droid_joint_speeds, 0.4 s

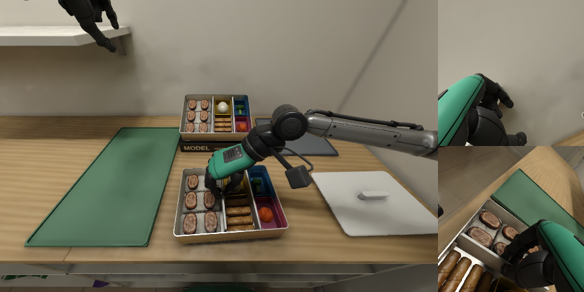R joints 95 51 -87 126 104 -55 -24, 348 -11 66, -2 4 -100, -7 100 5, 0, tips 15 40 125, 23 55 125, 6 55 126, -10 41 58, -21 41 53. L joints 132 68 -87 124 57 -71 60, 534 217 365, 59 1 -81, -81 0 -59, 26, tips 15 -19 125, 15 -75 125, 7 -43 74, -10 -41 66, -21 -39 60. Torso joints 223. Base. Head 0 34. Camera 154 0 399, 74 -1 -67, -1 -100 0

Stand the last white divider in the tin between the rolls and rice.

[-0.05, 0.00, -0.03, 0.00, -0.05, 0.04, -0.01, 1.00, 0.000, 0.000, 0.000, 0.000, 0.000, 0.000, 0.000, 0.000, 0.000, 0.000, 0.000, 0.000, 0.000, 0.000, 0.000, 0.00, 0.00, 0.00, 0.00, 0.00, 0.00, 0.00, 0.73, 0.000, 0.000, 0.000, 0.000, 0.000, 0.000, 0.000, 0.000, 0.000, 0.000, 0.000, 0.000, 0.000, 0.000, 0.000, 0.000, 0.000, 0.000, 0.000, 0.00, 0.00]
